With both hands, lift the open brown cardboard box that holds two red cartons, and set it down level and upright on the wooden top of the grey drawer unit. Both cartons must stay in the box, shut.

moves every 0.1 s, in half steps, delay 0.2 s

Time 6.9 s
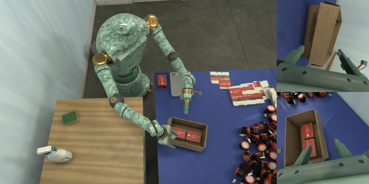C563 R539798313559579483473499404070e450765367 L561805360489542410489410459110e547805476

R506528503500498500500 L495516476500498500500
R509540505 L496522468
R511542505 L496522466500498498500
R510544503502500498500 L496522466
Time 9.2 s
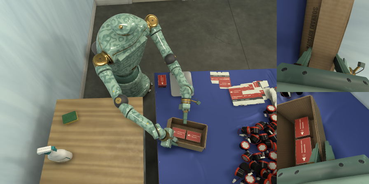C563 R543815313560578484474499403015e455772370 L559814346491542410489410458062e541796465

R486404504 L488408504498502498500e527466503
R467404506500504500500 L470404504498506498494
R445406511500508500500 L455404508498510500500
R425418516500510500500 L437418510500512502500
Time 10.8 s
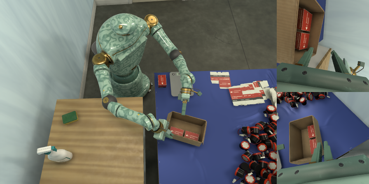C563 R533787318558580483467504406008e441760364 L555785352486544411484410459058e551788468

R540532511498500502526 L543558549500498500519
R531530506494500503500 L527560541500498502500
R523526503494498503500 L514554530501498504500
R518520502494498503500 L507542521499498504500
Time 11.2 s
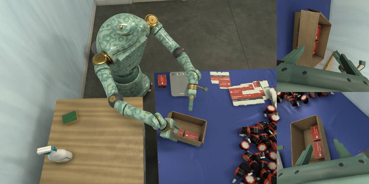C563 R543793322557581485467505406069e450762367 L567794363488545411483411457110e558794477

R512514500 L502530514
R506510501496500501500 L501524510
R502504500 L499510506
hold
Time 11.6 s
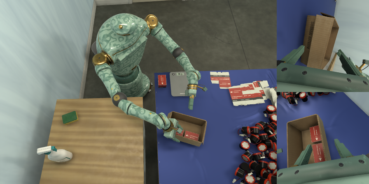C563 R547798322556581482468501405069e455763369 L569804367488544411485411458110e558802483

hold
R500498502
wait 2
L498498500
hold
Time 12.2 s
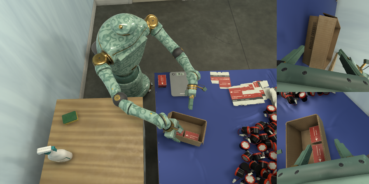C563 R547798322556581481468500405069e455763370 L569805368488544411485411458110e558803484

L498498500
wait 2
R502512500 L500504488
R506526499 L501510474500500502500
R508538497500498500500 L499518464
R508540497 L499520462
R508542499 L499520462
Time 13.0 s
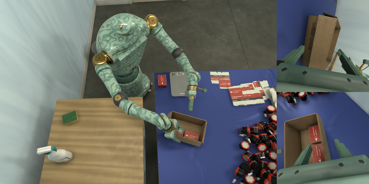C563 R548801322556581481468500405069e456765370 L569806365488544411485411458110e556801481

R510538499 L497520464500500500500
R508534499 L496518468
R506526499500500500473 L497516476500500500483
R502518500 L498510484
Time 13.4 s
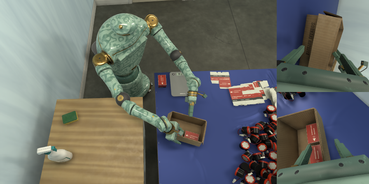C563 R550810321556581482469500405069e459768372 L569811357487544411486411458110e552798473

R502512500 L497506490
hold
hold
L500498500
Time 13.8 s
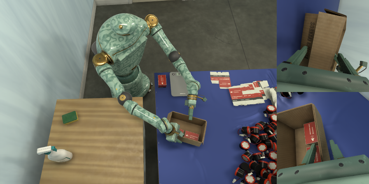C563 R551814321556581482469500405042e462770374 L569814353487544411486411458093e549795469

R498498500500500500464 L500498500500500500461
hold
hold
hold
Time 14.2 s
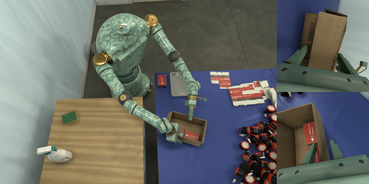C563 R551815321556581482469500405042e462770374 L569814353487544411486411458088e548794469

hold
L498500502
hold
hold
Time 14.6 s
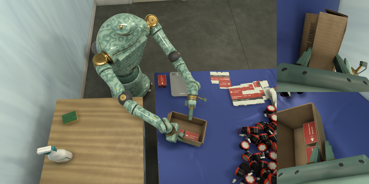C563 R551815320555581482469499405014e462770374 L569814353487544411486411457062e548794469

R500474502 L498476502
R498448502 L498450502
R494420503 L494422503500502498500
R484406504 L486410502
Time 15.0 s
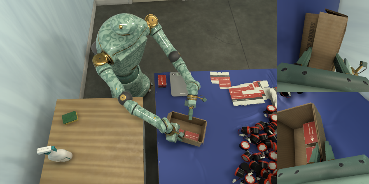C563 R551814320555581482469499405014e462770374 L569813353487544411487411457062e549794469

R464398505502502498500 L470404502498506498500
R444400507502506500500 L452408502498508500500e505476493
R422410508502508500500 L432418503500510500500
R410422509502508498500 L422428502500512500500
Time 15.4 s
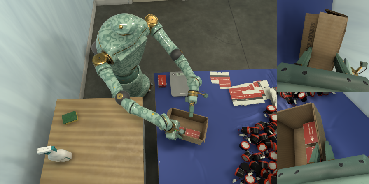C563 R548796320555581480468499405014e457761371 L566795353487544411486411457062e552788469

R401436511504510498500 L414440503500514498500
R395442511504510499500 L408448504500514500500
R391452512504510499500 L404458504500514500500
R389460512502510500500 L400466503500514500500
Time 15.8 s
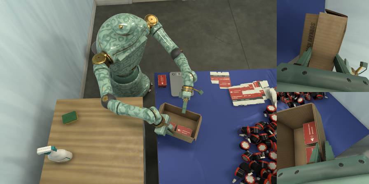C563 R531781322554581476461499408014e437756363 L551780353481544412483411459062e552784467

R384468511502512498500 L398474503500516498500
R385476513504512499500 L398480503500516498500
R385482513504512499500 L398488503500516500500
R385488513504512499500 L396494503500516500500e482492484
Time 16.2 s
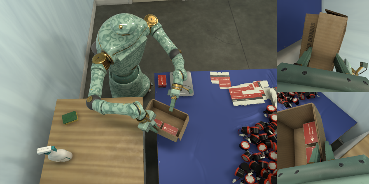C563 R508773324552581471453498412014e415754361 L531772353473544414479411460062e549783464

R383494513502512500500 L396498503500516498500e486486486
R383496513502512498500 L396500505500516498500e482484484
R381496515504512498500 L394500506500516498500e478480483
R383496515504512499500 L394500505500516498500e475478481
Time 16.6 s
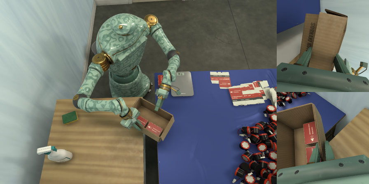C563 R485771326549581467445498416014e394756365 L510771353465544417476410462062e544781460

R383496513502514500500 L396500503500516498500e473476479
R385498513502514500500 L396502503500516498500e467476478
R385496515502514500500 L396500503500516498500e463474479
R385496515502512500500 L394500505500516498500e459474479
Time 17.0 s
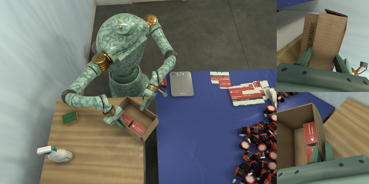C563 R461771329546581463438499422014e375758375 L488771353458544421473411465062e539777456

R395504513504512499500 L404508504500514498500e459478481
R409512512502510500500 L418514504500512498500e464482484
R433518509502508500500 L438522504500510498500e472492489
R450522506502506500500 L454526504500508498500e481498492
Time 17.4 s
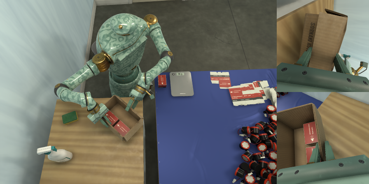C563 R438772331542581459431499427014e360761388 L467771353450544425470410467062e531772452

R472522504 L476526503e490506497
R488518502 L488522504e496508501
R496510502502502498500
L498506502
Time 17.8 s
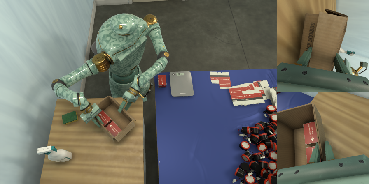C563 R427777333540581457428499430014e353764397 L458776353447544428468411468062e526772450

hold
hold
hold
R500500500 L500504502
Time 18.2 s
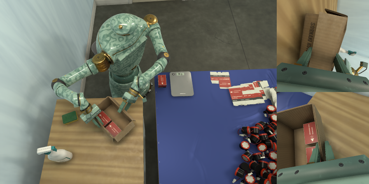C563 R426779333540581457428499431014e353764398 L457778353447544428468411469062e526772451

R500506500 L500510502
R498508500 L500512502
R498508502 L499512504
R498508502 L499512504
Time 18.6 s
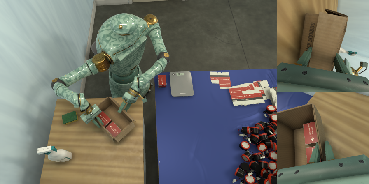C563 R426780333540581457428499431014e352764398 L457779353447544428468411469062e526773451

R500508502 L501512504
R500510500 L500512502
R498496500500500500500 L500498502500500498500
R498496500502500500500
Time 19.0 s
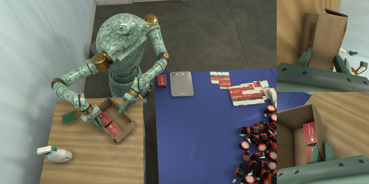C563 R426781333540581457428499431014e352765399 L457781354447544427469410469062e526775451

hold
L500498502500502498500
hold
hold
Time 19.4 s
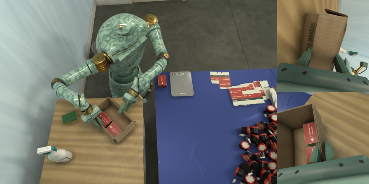C563 R426781333540581457428499431014e352765399 L457781353447544427468411468062e526774451

R500500500502500500535 L501500504500502498537
hold
hold
L500498500
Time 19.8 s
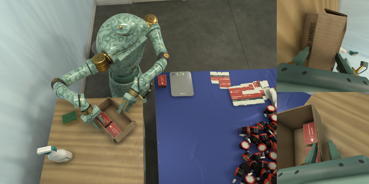C563 R426781333540581457428499431048e352764399 L457781354447545428468411469094e526774451

R500494502 L502496504
R497482504 L508488513
R495466509 L515480524
R492448513 L525470537
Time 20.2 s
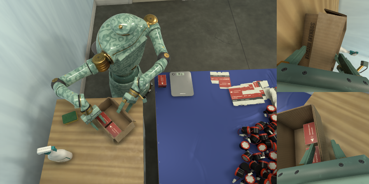C563 R426781333540581458428500431049e352764399 L458780354447545428467411469099e527774451

R488434516500500498540 L532460544498500500511
R482422518500500498540 L539452551
R480420521500498500540e514490480 L537446554
R480426521500498500523 L532444548
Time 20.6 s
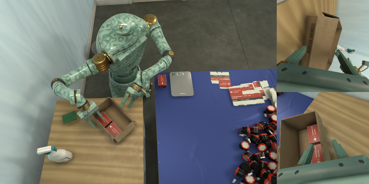C563 R424769335541581457428500431072e353763398 L463774362447544428467411470109e535773454

R482436520 L527448539
R484452518 L520460530
R490466513 L515470520
R495482507
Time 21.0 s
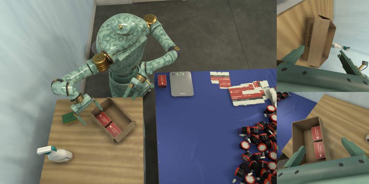C563 R420755339541581458428500431110e355761394 L470763371447544428467410470110e544768458

L502494504502500500500
hold
hold
hold
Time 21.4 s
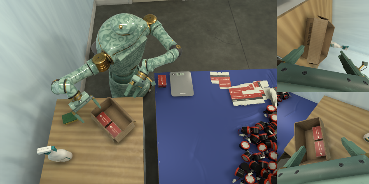C563 R419752340541581458428500431110e356759393 L471760373447545428467411469110e547766459

hold
hold
hold
hold
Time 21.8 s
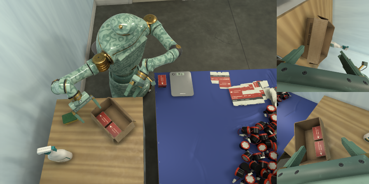C563 R419752340541581458428500431110e356759393 L471760373447545428467411469110e547765459

hold
hold
hold
hold
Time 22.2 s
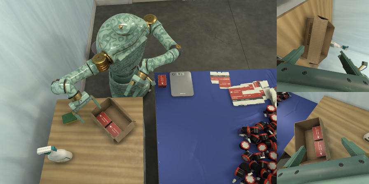C563 R419752340541581458428500431110e356759393 L471760373447545428467411469110e547765459

done
